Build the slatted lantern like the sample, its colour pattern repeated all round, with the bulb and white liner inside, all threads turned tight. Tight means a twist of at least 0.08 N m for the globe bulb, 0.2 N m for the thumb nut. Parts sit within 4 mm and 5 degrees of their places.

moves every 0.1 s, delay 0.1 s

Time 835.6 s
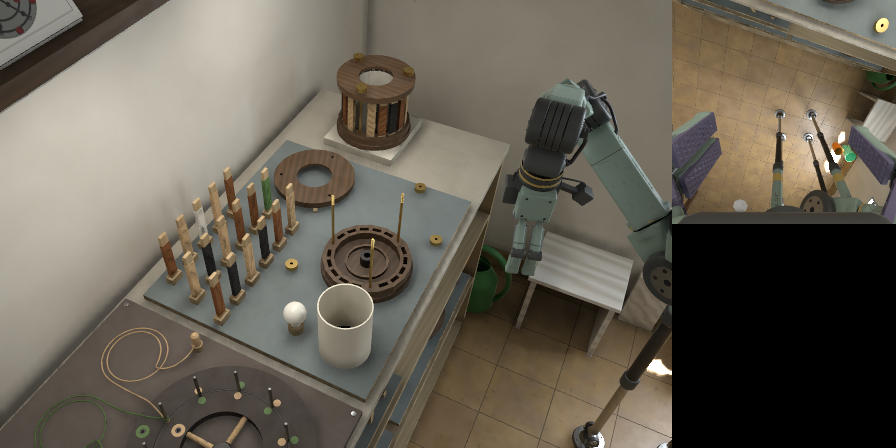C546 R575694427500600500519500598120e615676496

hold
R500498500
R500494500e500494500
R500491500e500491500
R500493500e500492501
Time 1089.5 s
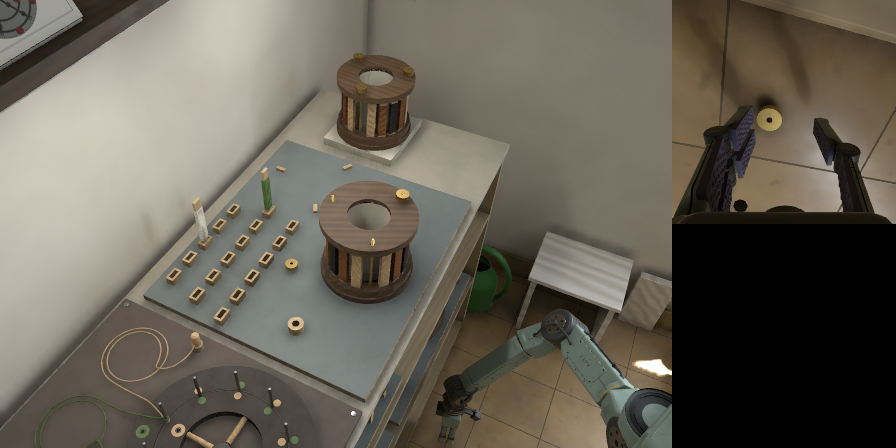C546 R586968476500600500526500597060e648841482

R498501495500500500487
R496503491
R496507490
R498510493
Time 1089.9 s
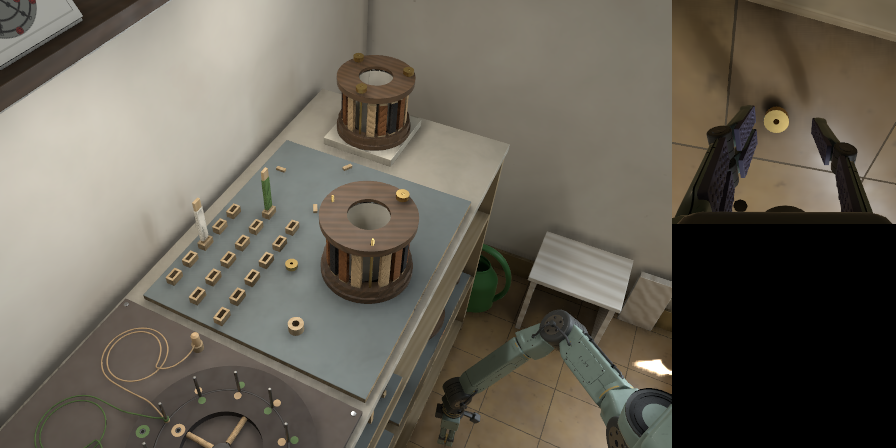C546 R585969474500600500526500597053e647841481

R499511496
R499510499
R500506500
hold
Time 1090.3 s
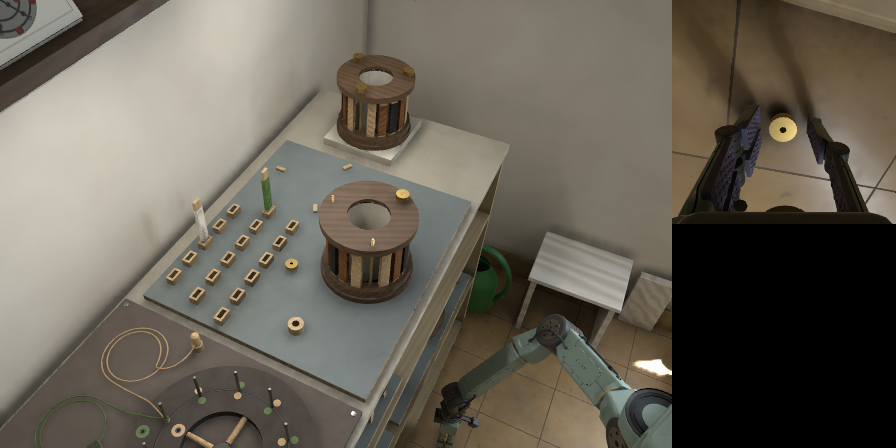C546 R584973473500600500526500597047e645844480

R500500500
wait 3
R500500500500500500472
hold
hold
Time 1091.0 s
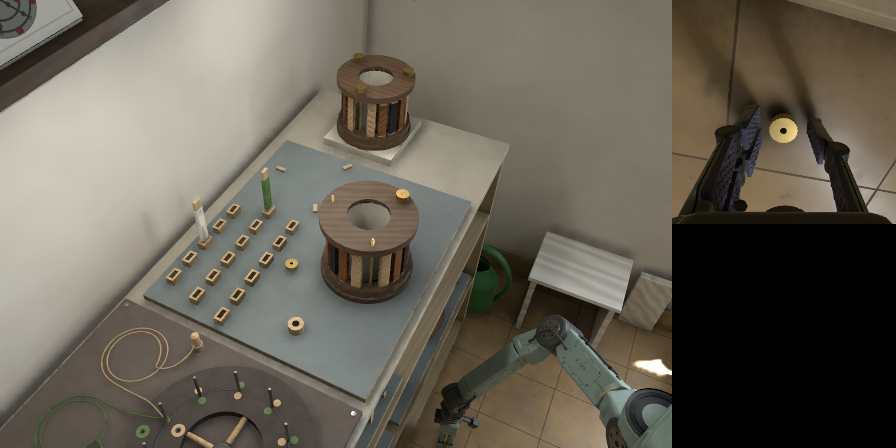C546 R584973473500600500526500597046e645845480

hold
hold
hold
hold
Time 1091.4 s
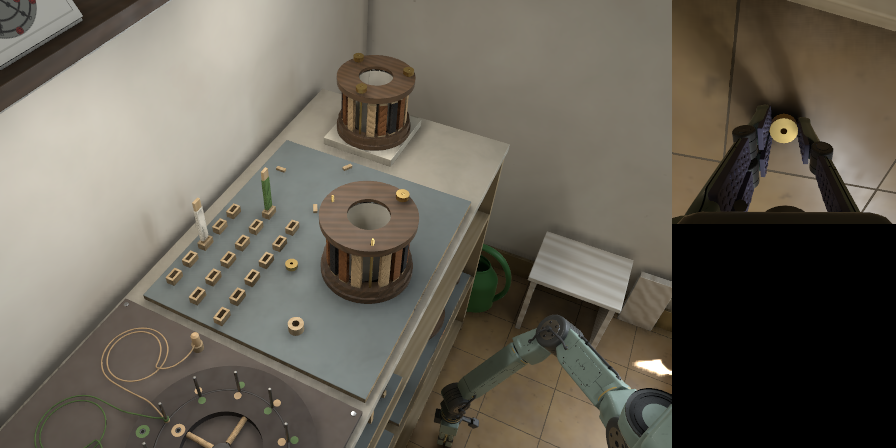C546 R584973473500600500526500597025e645845480

R500500500500500500493
R500495500500500500504
R500486500
R501472499500499500500
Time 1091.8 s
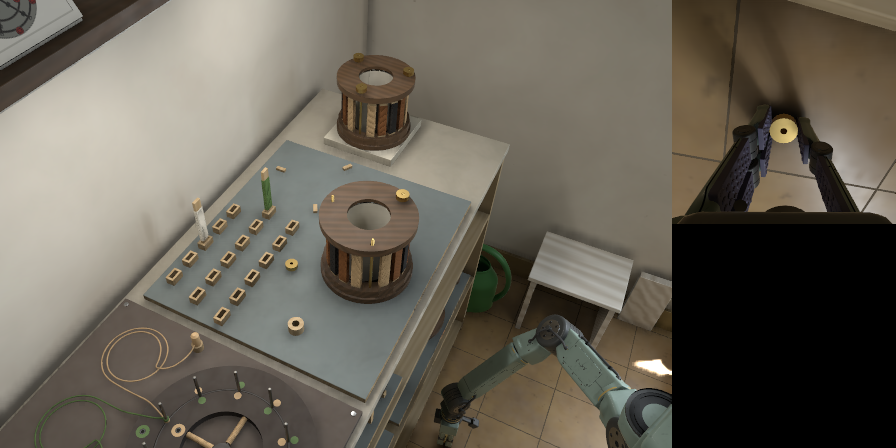C546 R584972473500600500526500597025e645844480

R502459498499498500500e513471510
R503449497499498500500e515466510
R503446496
R504444495500498500500
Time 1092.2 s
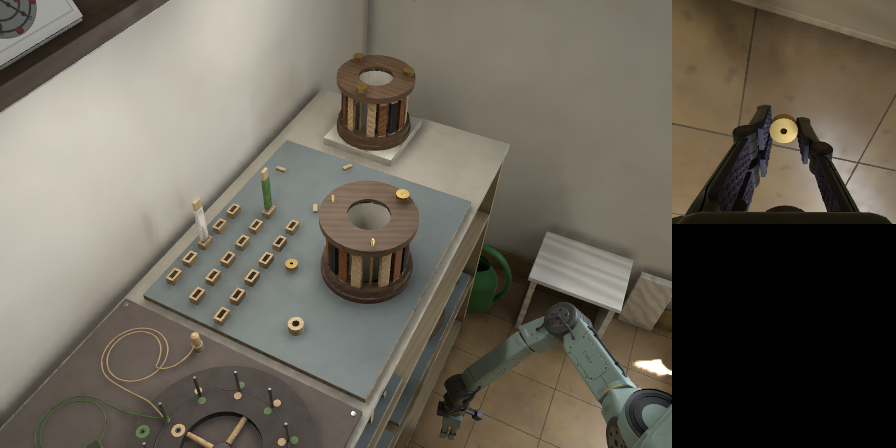C546 R585957472500600500524500597025e649834484

R505446495
R504445495500498499500
R504445496499498499500
R503444495499498500500
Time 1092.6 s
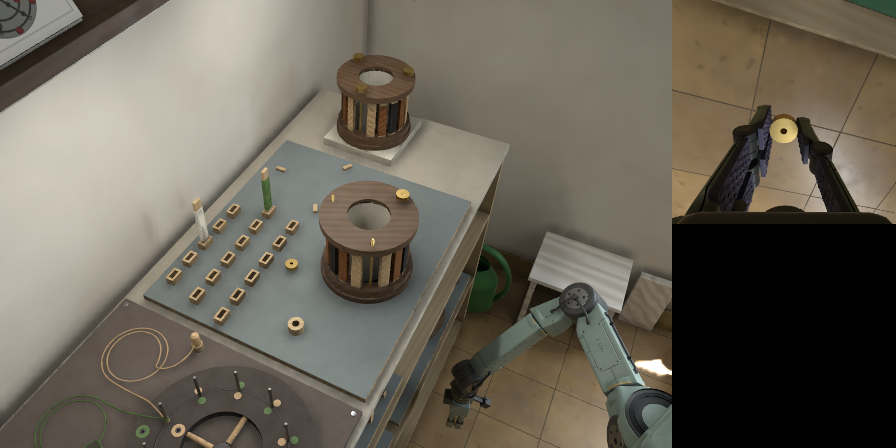C546 R587935470500600501521499598025e655816486

R504445496499498500500
R503445495500498499500e515463494
R503444496500498499500
R503446495499498500500
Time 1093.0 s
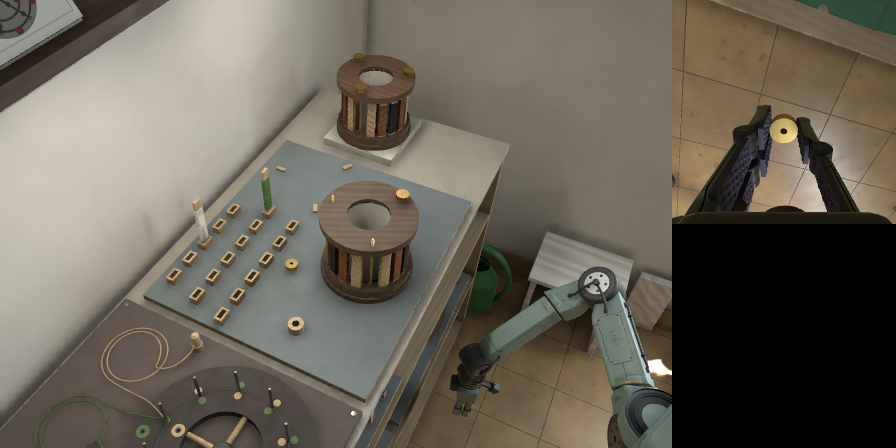C546 R588912468500600500518500598025e661799484

R503445495499498500500e524480493
R502446495500498500500e527495496
R501444495500498500500e525498496
R500444495500498499500e519501497
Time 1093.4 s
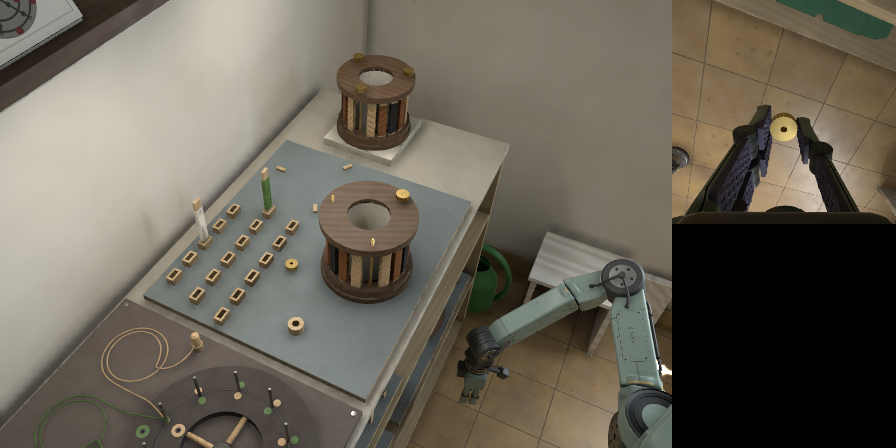C546 R590889466500600500516500599025e671790481

R500444495499498499500e517507499
R499446495499498500500e511505499
R499444495499498500500e506495497
R498444494500498500500e502498499
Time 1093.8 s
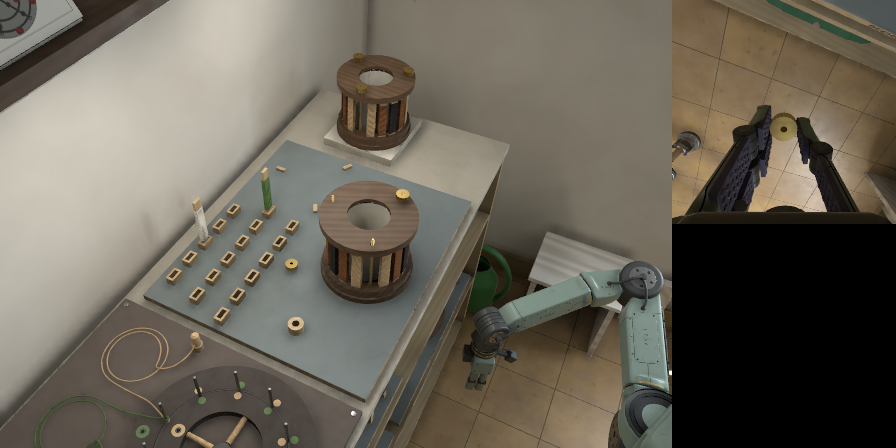C546 R590867464500600500513500599025e678791480

R497445494500498500500e497496499
R496446494e494486496
R495444493499498499500e490487498
R495445494e487493500
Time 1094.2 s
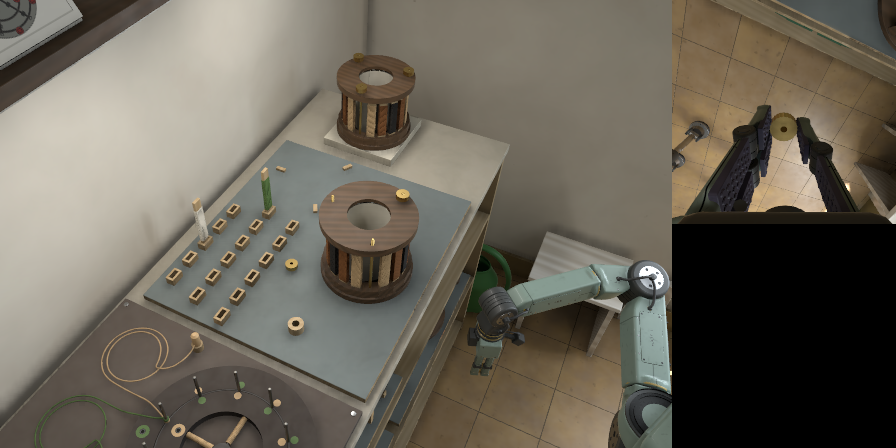C546 R589844461499600500510500599025e678787479

R495444494499498500500e486490499
R495444493500498500500e487479494
R495445493500498500500
R495446493500498500500
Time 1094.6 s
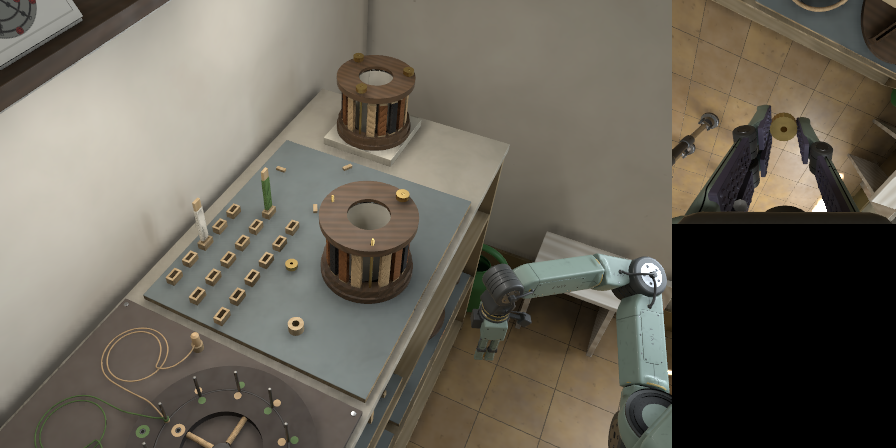C546 R587821458500600500507500600025e673782478

R495449494500498500500
R495455494
R497467496500499499500
R498481498e491495498
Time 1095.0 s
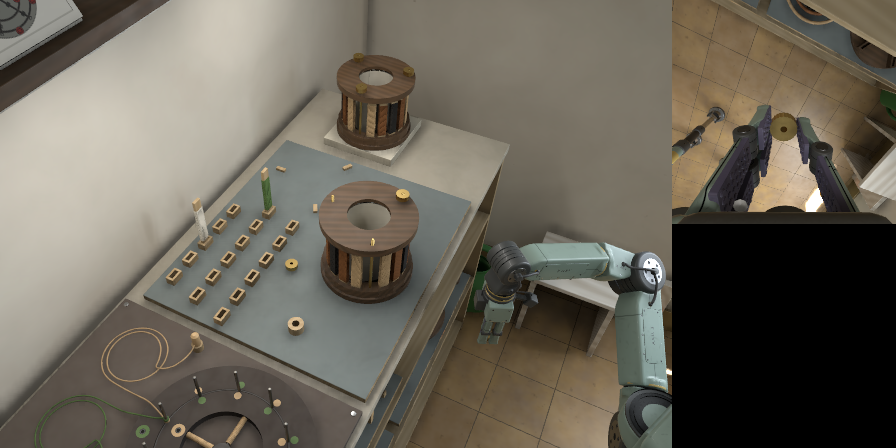C546 R585800456500600500505500600025e668772474

hold
hold
hold
hold
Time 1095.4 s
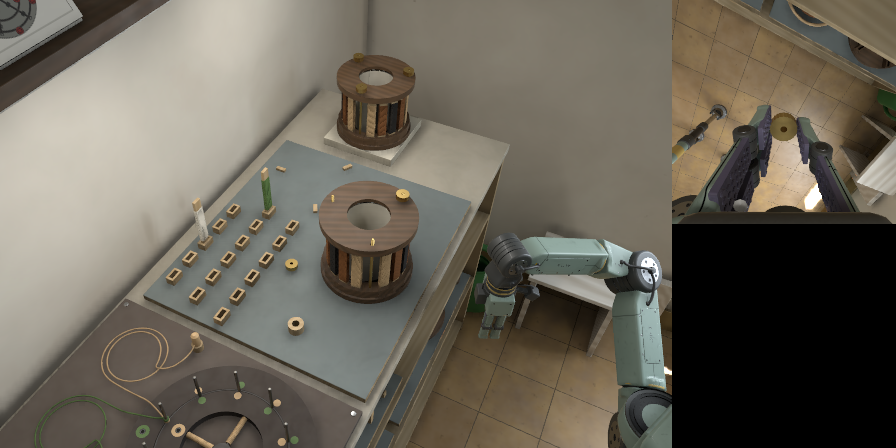C546 R585795455500600500504500600025e665771474

hold
R500499500
R500498500
R500495500e501496501
R500491500e501492501
R500487500e501488501
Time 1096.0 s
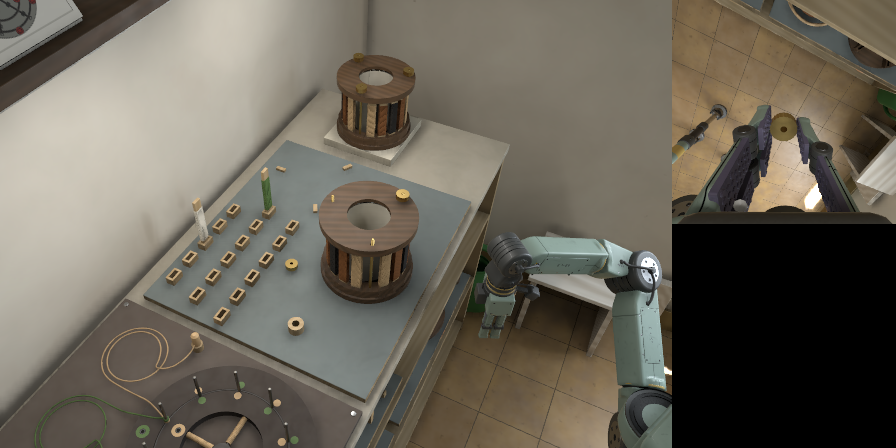C546 R585795455500600500504500600025e665771474

R500484500e501485500
R500480500e501481500
R500478500e501479500
R500474500e500477499
